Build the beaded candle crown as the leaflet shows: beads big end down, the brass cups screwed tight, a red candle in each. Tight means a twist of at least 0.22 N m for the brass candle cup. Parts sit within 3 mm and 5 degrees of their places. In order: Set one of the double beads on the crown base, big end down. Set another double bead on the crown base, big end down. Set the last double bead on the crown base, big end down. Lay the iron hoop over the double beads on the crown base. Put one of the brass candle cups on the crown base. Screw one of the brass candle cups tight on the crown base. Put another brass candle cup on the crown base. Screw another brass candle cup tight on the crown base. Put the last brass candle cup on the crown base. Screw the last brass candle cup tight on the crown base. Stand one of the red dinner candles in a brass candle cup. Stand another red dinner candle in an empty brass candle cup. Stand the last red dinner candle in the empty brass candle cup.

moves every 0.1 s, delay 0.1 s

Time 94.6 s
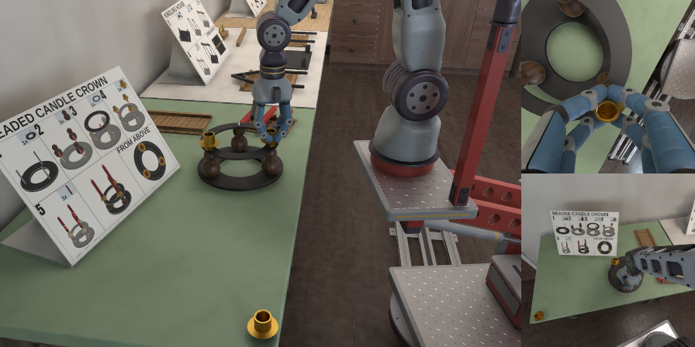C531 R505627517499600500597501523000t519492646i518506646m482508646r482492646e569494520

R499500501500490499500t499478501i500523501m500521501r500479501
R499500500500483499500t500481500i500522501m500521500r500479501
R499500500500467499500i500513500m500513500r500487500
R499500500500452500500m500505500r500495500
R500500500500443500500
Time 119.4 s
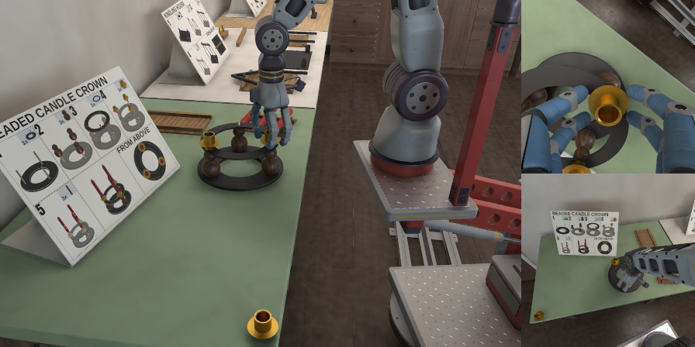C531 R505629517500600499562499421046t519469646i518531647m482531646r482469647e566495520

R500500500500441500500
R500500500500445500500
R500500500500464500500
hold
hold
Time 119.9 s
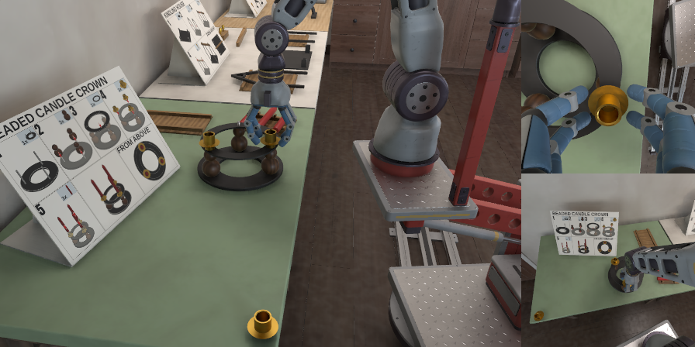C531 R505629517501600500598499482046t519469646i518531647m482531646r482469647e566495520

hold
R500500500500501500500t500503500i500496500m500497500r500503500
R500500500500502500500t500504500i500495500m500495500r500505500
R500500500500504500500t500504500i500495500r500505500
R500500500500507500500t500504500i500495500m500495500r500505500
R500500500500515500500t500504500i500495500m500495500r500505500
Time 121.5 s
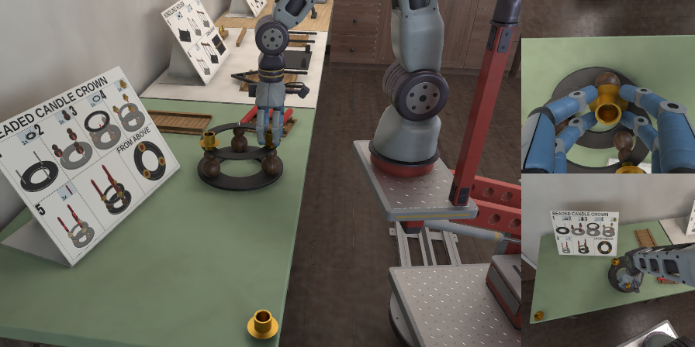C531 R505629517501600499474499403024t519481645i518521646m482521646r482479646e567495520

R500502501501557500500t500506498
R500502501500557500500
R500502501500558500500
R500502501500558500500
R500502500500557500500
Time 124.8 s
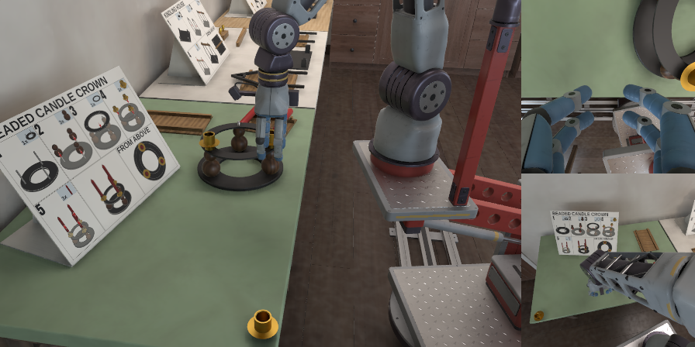C531 R505617474500600501512499599036t519474646i518526647m482526647r482473647e567495508

R496513441499475500500
R495515441499469500500
R495515441499466500500
R496515441499465500500
R495515442499465500500
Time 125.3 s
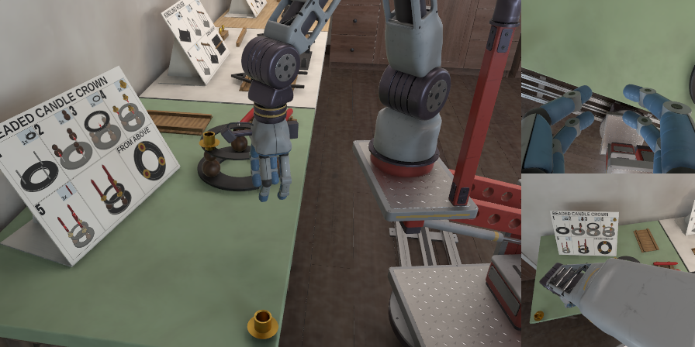C531 R503624444500600500465500594036t519474646i518526647m482526647r482473647e557502490

R495514442499466500500
R495513442499466500500
R496513441500467500500
R496513442500469500500
R496512442499476500500
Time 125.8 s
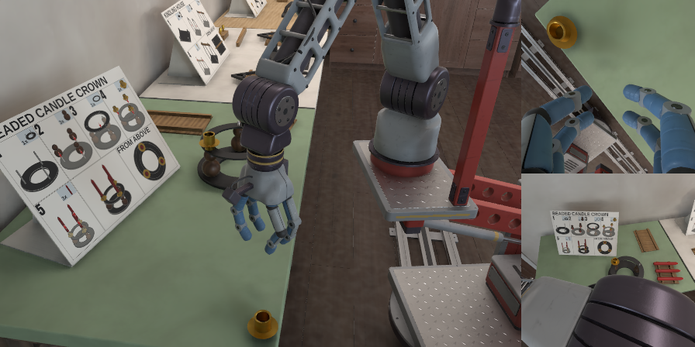C531 R501631414500600501419500558036t519474646i518526647m482526647r482473647e549514471

R496512444499484500500
R497511452
R497510464
R498505481
R500502493499500500500
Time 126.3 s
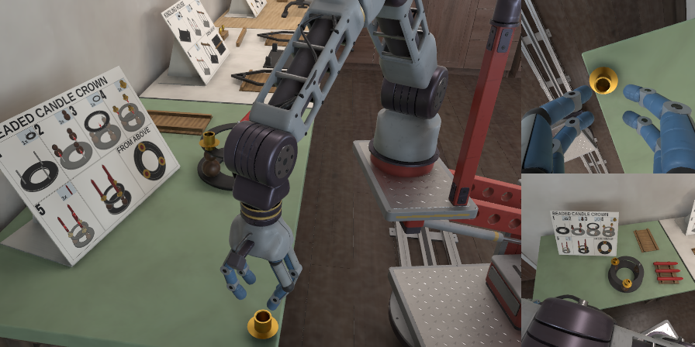C531 R499636390500600501409500541036t519474646i518526647m482526647r482473647e545526457

hold
hold
R500508500t500501500i500498500m500498500r500503500
R501516500t500505500i500495500m500495500r500506500
R502525499i500495500m500495500
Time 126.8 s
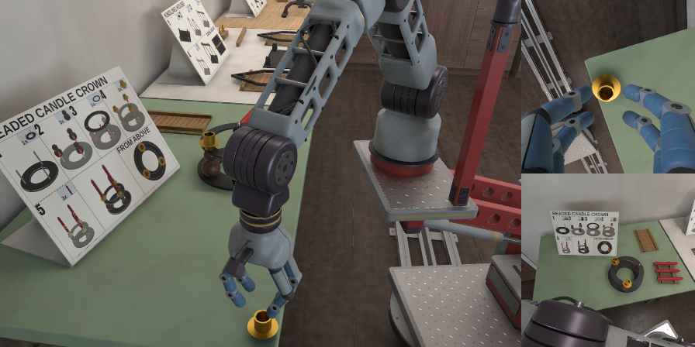C531 R500637390500600500409500541036t519474646i518526647m482526647r482474647e545526457

R503528499t500505500i500495500m500495500r500506500
R502525500t500505500i500495500m500495500r500506500
R501517500t500505500i500495500m500495500r500506500
Rt500505500i500495500m500495500r500506500
R500503500t500505500i500495500m500495500r500506500
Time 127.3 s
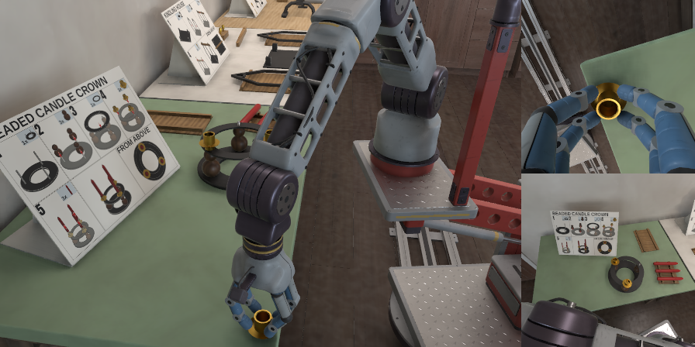C531 R501649389501600500409500541020t519482646i518518647m482518647r482483647e543531453

R500500500t500505500i500495500m500495500r500506500
Rt500505500i500495500m500495500r500506500
Rt500505500i500494500m500495500r500501499
Rt500505500i500494500m500494500
Rt500505500i500494499m500500499
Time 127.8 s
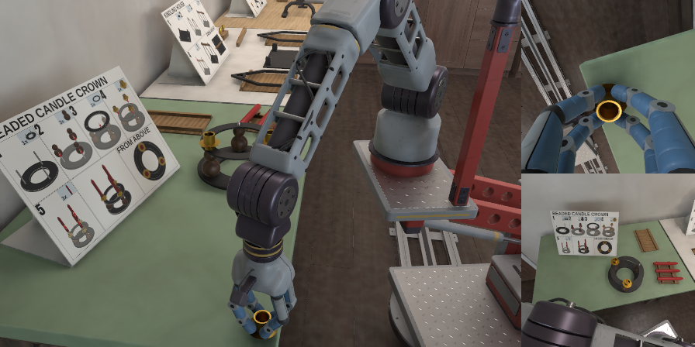C531 R501649389500600500409500541004t519491647i518510647m482511647r482489647e543531453

Rt500501499i500497498m500497498r500504499
R500498500t500503498i500494497m500493497r500509497
R500490501i500495498m500493498r500507498
R500480505
R498477520500497501500m500495499
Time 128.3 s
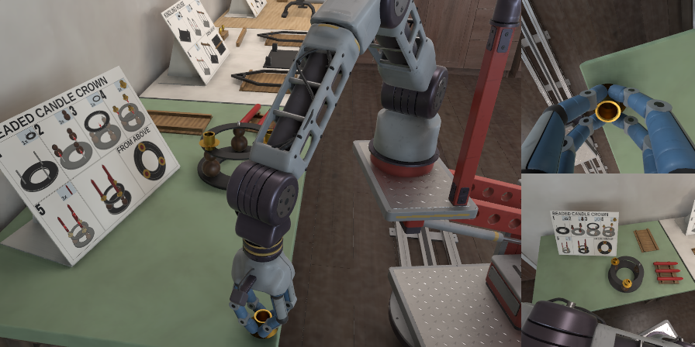C531 R501648389501600500409500541000t519492646i518508646m482509646r482491646e543531453

R497481537500494500500
R496485547500490500500t499504499i500495498m500495498r500506498
R496486547500486500500t499505498i500494497m500494497
R497488542501483500500r500507497
R498490535501483500500
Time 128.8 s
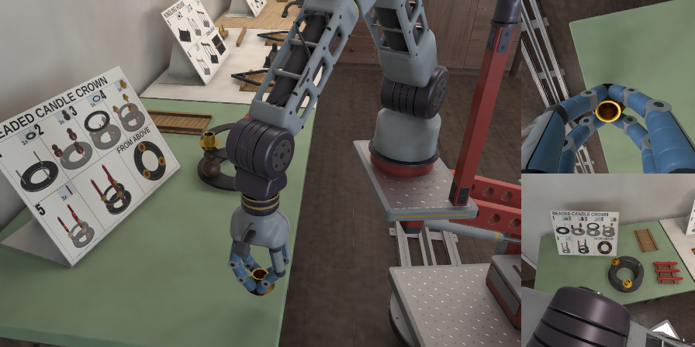C531 R499639407500600499404500529000t519493646i518508647m482509647r482491646e546519466

R498494521501489500500
R499497507500495500500
hold
hold
R498495518501488500500
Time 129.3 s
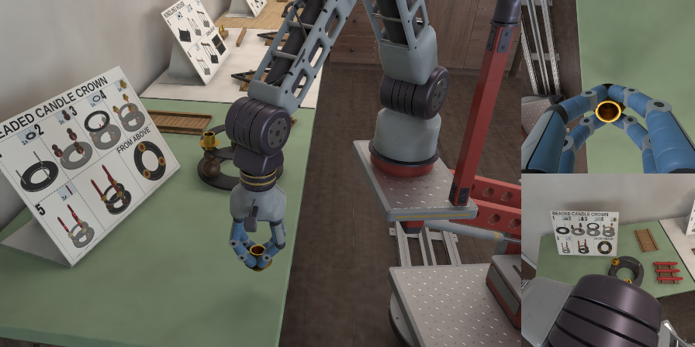C531 R498636416500600500401500512000t519493646i518508646m482509646r482492646e547514472

R496490537501475500500
R495485551500465500500
R495485554500462500500
R495485556500460500500
R494485556501459500500
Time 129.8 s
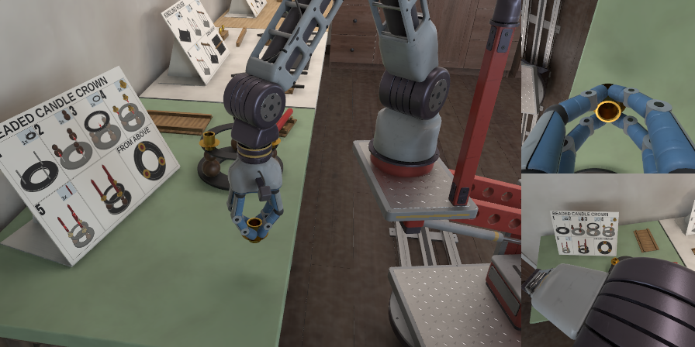C531 R496631437500600500407500463000t519493646i518508646m482509646r482492646e550506487

R494485556501459500500
R493485556501459500500
R493487556501460500500
R493487556501461500500
R493487555501461500500
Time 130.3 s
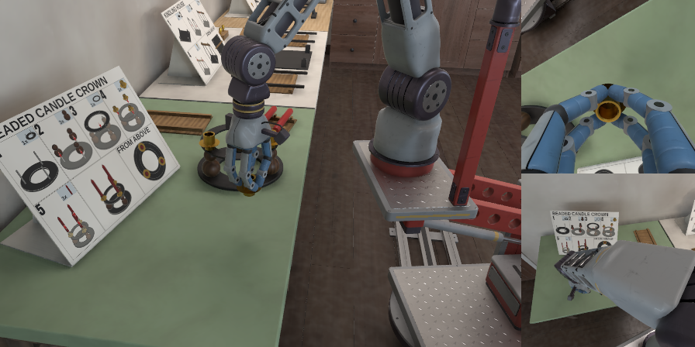C531 R493624462500600499448499415000t519493646i518508646m482509646r482492646e555500500

R493488554501461500500
R493490553502461500500
R492491554501461500500
R492492554501462500500
R492493554501462500500
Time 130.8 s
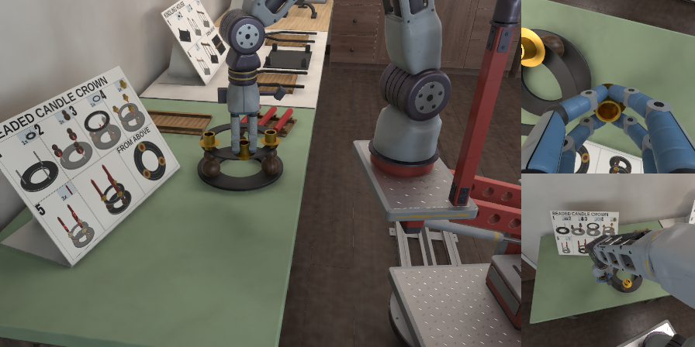C531 R489618493500600499520499402000t519493646i518508646m482509646r482492646e560496514

R492495553501462500500
R491497554501463500500
R492499555501465500500
R492501557501468500500
R492504558501475500500
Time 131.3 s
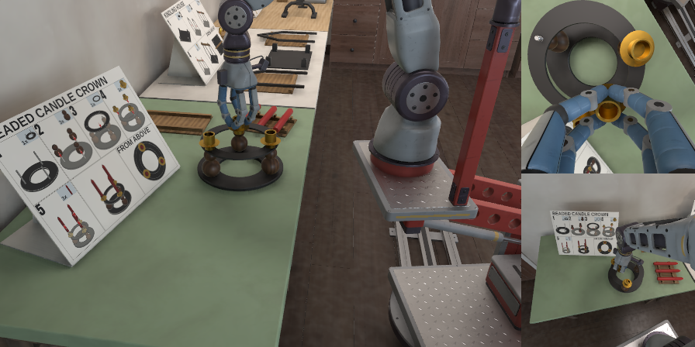C531 R485617520500600499574499433000t519493646i518508646m482509646r482492646e559497522

R492507556501481501500
R494508546501489501500
R496506534501495500500
R497503519
R499501507501499500500
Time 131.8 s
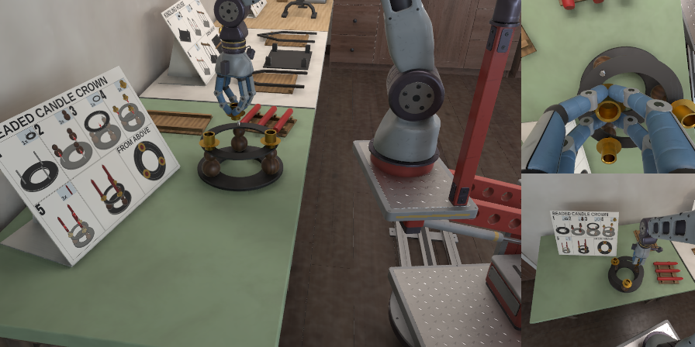C531 R482620542500600499588500452000t519493646i518508646m482509646r482492646e555498528

R500500500
hold
hold
hold
R503505506
R505510511499500501500
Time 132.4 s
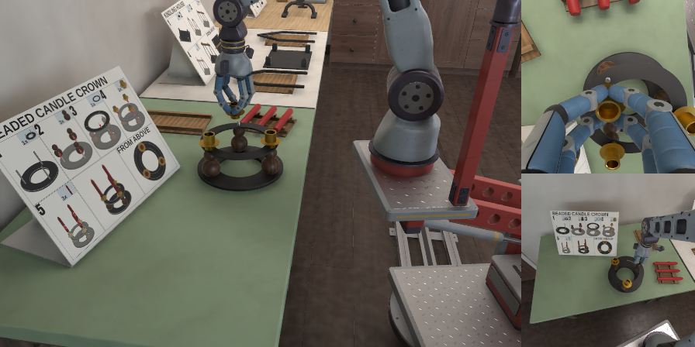C531 R481620544500600500588500453000t519493646i518508646m482509646r482492646e554499529

R505512511
R504511507
R502510504
R501507502500504500500
R500504500500523500500
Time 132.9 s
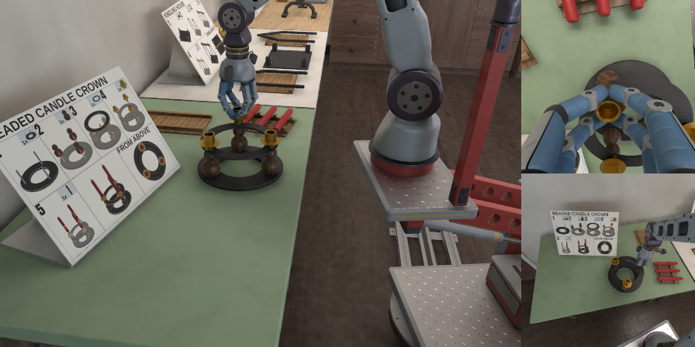C531 R483626548499600499588500452000t519493646i518508646m482509646r482492646e551500531

R500501500500545500500i500495498m500493497r500505498
R500501500500557500500
R500501500500560500500
R499501500500560500500
R499501500501560500500
